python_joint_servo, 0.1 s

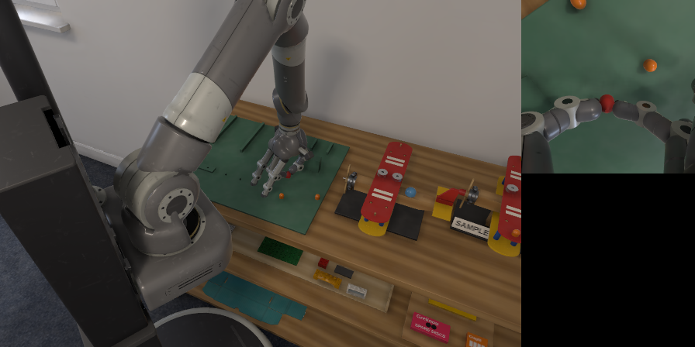R joints -9 43 18 113 -35 32 -142, 507 203 805, 0 0 -100, -100 1 0, 11, tips 0 -20 158, 30 106 171, 0 15 160, -30 106 171. Torso joints 772. Base. Camera -50 -518 1636, 40 63 -67, 84 -55 -2
arm.servo_j([-0.158, 0.758, 0.314, 1.971, -0.609, 0.560, -2.470])
arm.gripper.move(0.011)
arm.move_thumb(0.000, -0.020, 0.158)
arm.move_index(0.030, 0.106, 0.171)
arm.move_middle(0.000, 0.015, 0.160)
arm.move_ring(-0.030, 0.106, 0.171)
torso.move(0.772)
base.move(0.000, 0.000, 0.000)

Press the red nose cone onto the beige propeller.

arm.servo_j([-0.151, 0.745, 0.323, 1.972, -0.607, 0.579, -2.481])
arm.gripper.move(0.000)
arm.move_thumb(0.000, -0.017, 0.156)
arm.move_index(0.030, 0.100, 0.174)
arm.move_middle(0.000, 0.009, 0.157)
arm.move_ring(-0.030, 0.097, 0.175)
